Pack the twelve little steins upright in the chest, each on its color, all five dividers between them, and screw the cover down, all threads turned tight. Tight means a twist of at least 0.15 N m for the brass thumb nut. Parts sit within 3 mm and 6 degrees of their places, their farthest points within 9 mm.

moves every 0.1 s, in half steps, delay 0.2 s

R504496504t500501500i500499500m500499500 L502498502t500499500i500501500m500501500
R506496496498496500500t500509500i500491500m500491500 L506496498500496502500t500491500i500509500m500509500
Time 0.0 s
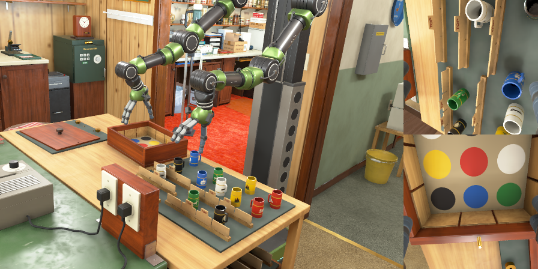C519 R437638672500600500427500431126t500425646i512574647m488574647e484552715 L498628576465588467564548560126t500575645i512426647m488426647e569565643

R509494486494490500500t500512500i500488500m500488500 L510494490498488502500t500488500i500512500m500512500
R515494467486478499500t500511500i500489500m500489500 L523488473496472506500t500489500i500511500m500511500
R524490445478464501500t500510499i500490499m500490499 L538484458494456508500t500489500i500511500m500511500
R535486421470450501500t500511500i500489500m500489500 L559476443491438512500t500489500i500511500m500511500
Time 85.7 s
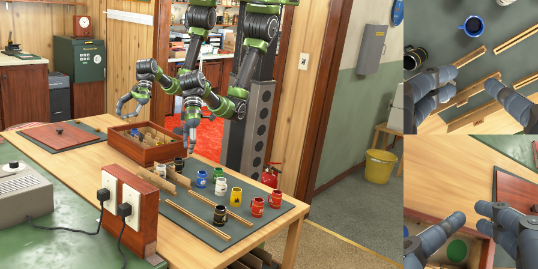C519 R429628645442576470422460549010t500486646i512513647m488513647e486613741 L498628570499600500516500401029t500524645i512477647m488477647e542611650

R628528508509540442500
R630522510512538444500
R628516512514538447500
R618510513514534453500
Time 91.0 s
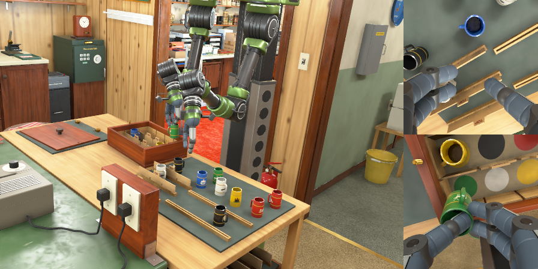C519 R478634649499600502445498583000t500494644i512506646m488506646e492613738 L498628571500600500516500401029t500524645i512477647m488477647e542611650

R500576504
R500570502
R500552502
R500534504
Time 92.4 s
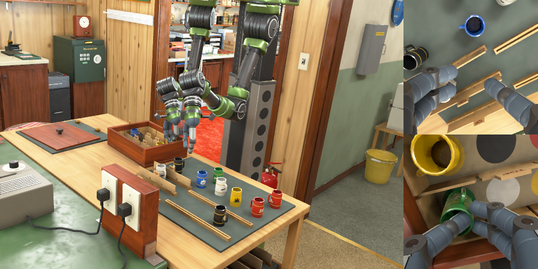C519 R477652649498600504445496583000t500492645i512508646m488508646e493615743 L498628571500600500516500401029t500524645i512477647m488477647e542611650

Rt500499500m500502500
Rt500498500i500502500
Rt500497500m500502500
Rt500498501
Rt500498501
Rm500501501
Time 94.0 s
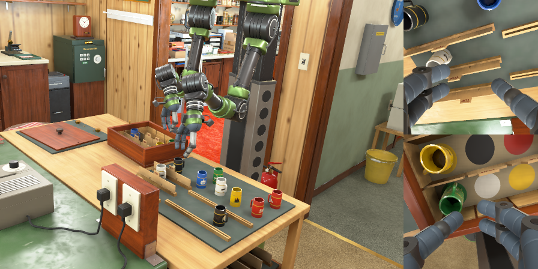C519 R473637653498600503449496586024t500479646i512520647m488520647e491614742 L491630564469595500547515413045t500532645i512469647m488469647e542610646

R412490586500532500500i500501500 L483486433515420559500
R408492590500532500500 L493484428516420557500
R406492592498534502500 L503482424518418555500
R404492592500534502500 L513484421518418553500
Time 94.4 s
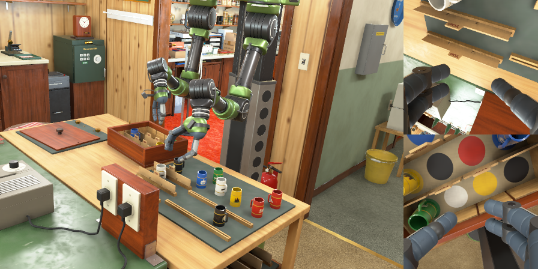C519 R458635668499600503466497594030t500476646i512523646m488523647e490617751 L486627552440579486571545446045t500532645i512469647m488469647e544608641

R404492594500534502500 L528482419520416551500
R404490592500534500500 L538486420520416549500
R406492592500534500500 L549488422522414547500
R406492592500532500500 L557492424524414545500
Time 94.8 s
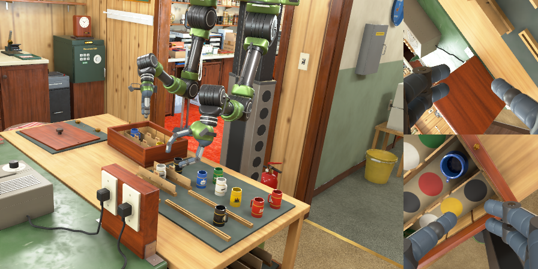C519 R441633684499600502487498599030t500476646i512523647m488523647e489618758 L489625537431561461569572491045t500532645i512469647m488469647e547606636

R404492594500532502500 L567496427526414543500
R404490594500534502500 L575502433528414543500
R404490592500534502500 L583506440530414541500
R404492592500534502500 L590512448532414539500
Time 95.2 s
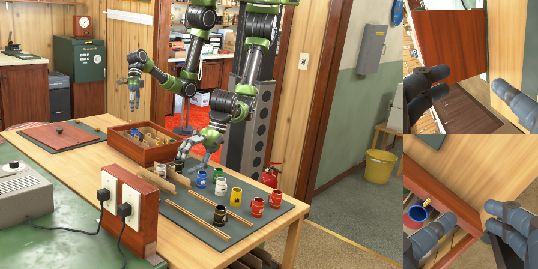C519 R423632701500600502508498600030t500476646i512523647m488523647e486618761 L501624522444552436539585534045t500532645i512469647m488469647e550604632

R404492592500534502500 L594518458532414537500
R406492592500534502500 L596522466534414538500
R406492592500534500500 L597524476536414538500
R404492592500532500500 L597528486538416536500
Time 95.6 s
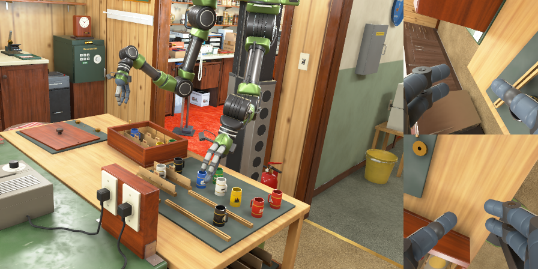C519 R406630717500600501529499596030t500476646i512523647m488523647e480617763 L518627513470556423493579561045t500532645i512469647m488469647e554602627

R404490594500532500500 L594530498541416534500
R406490592500534502500 L592532506543416534500
R408492590500534502500 L587534518545416532500
R414492584500532502500 L581532526547418532500
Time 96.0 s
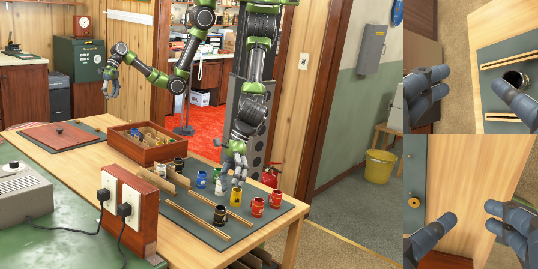C519 R389629733501600501548499588030t500476646i512523647m488523647e471615766 L535634511495571430444556561045t500532645i512469647m488469647e558599624

R431494569500524502500 L573530533549420532500
R452494550500516502500 L566528541549420532500
R473496529500510502500 L558524547551420530500
L552518550553424530500
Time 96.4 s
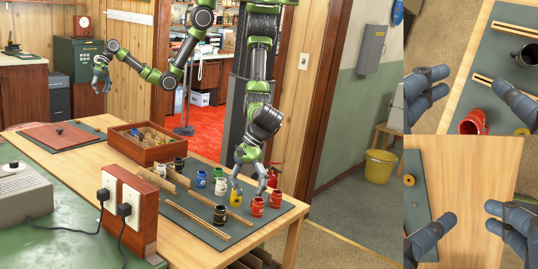C519 R376628746500600500561500579030t500476646i512523647m488523647e463612769 L549640516509589456410526536045t500532645i512469647m488469647e563597620

L540512548551432528500
L530506543545442524500
L519500533533456517500
L511498525522472511500
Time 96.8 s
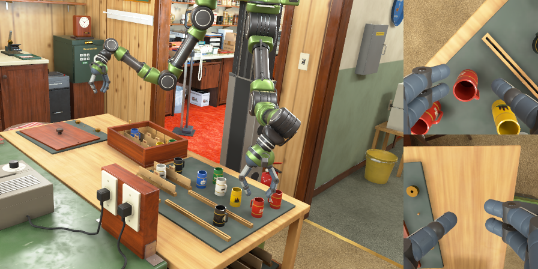C519 R374628747500600500563500578030t500476646i512523647m488523647e462611769 L557643525504599490400504498045t500532645i512469647m488469647e568594617

L505498514512486507500
L502498508
hold
hold
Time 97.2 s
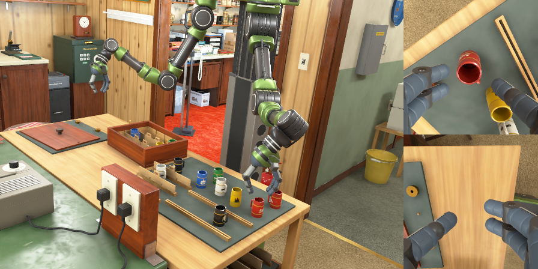C519 R374628747500600500563500578030t500476646i512523647m488523647e462611769 L558643528500600500401500485045t500532645i512469647m488469647e570593617

L502508504
L502518506
L502532508
L500540508
L500538506
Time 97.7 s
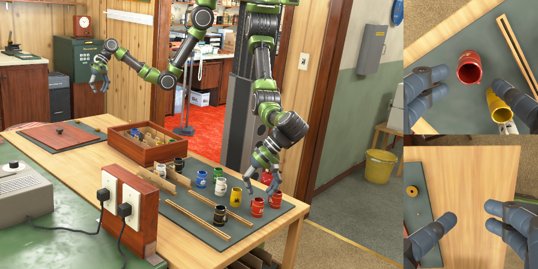C519 R374628747500600500563500578030t500476646i512523647m488523647e462611769 L558646529500600500401500485045t500532645i512469647m488469647e570594617

L500530504t500496500i500504500m500505500
L502518502i500505500
L502510502t500496500i500505500m500505500
Lt500496500i500505500m500505500
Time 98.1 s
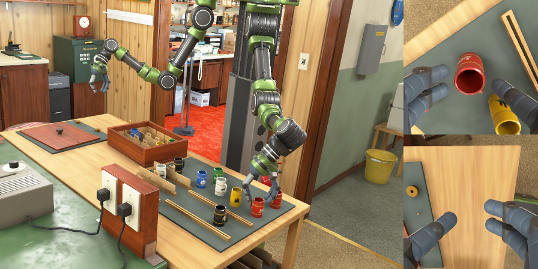C519 R374628747500600500563500578030t500476646i512523647m488523647e462611769 L558652529500600500401500486042t500530645i512471647m488471647e570594618

Lt500496500i500505500m500505500
Lt500496500i500505500m500505500
Lt500496500i500505500m500505500
Lt500499500i500501500m500501500
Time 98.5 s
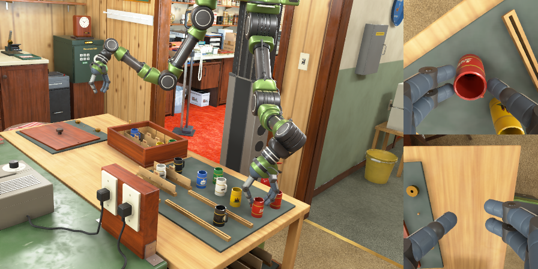C519 R374628747500600500563500578030t500476646i512523647m488523647e462611769 L558653529500600500401500485031t500525645i512477647m488477647e570594618

L500494502t500495499i500504499m500504499
L500480502t500490496i500507497m500508497
L500460502t500487495i500510496m500510496
L500426502t500488496
L496398506t500488497m500511497
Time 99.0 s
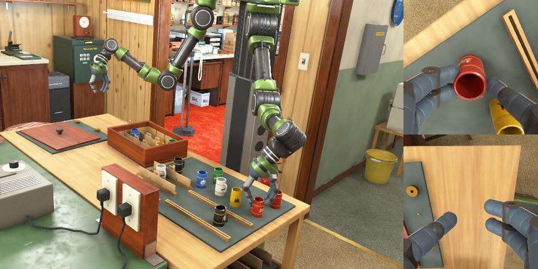C519 R374628747500600500563500578030t500476646i512523647m488523647e462611769 L558652529500600500401500486028t500523645i512479646m488478647e570594618

L477398517500504500500i500510498
L452418534500510500500
L422452553500516500500
L401476564500520500500
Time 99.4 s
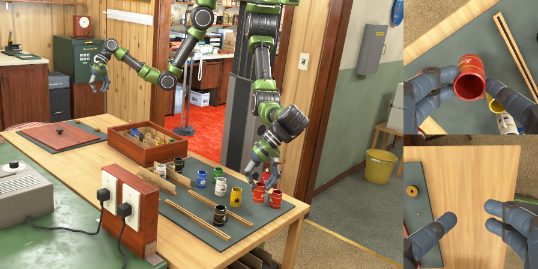C519 R374628747500600500563500578030t500476646i512523647m488523647e462611769 L556636530500600500401500487027t500523645i512479646m488478647e569595618

L389492571500522500500
L387496573500524500500
L387498573502524500500
L389498573502524500500
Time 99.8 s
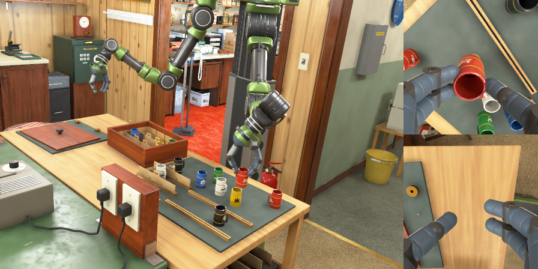C519 R374628747500600500563500578030t500476646i512523647m488523647e462611769 L538631541500600499400500499027t500523645i512479647m488478647e561601626

L389500573502524500500
L387498573500524502500
L387498573500524502500
L387498573500524502500
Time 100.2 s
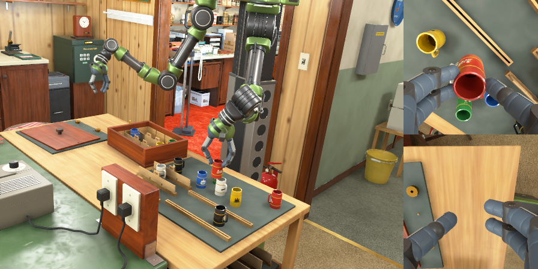C519 R374628747500600500563500578030t500476646i512523647m488523647e462611769 L518632555501600500401501514027t500523645i512479647m488478647e553605632

L391500575500524500500
L392498579500524500500
L400498588502524500500
L410498596502524502500
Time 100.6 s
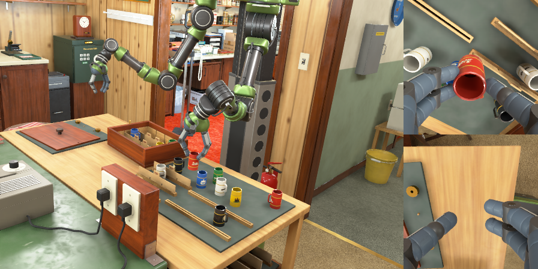C519 R374628748500600500563500578030t500476646i512523647m488523647e462611769 L498632568500600499404501529027t500523645i512479647m488478647e545607638

L421498607502522502500
L431498613500522502500
L439498619500522500500
L441498620500522500500
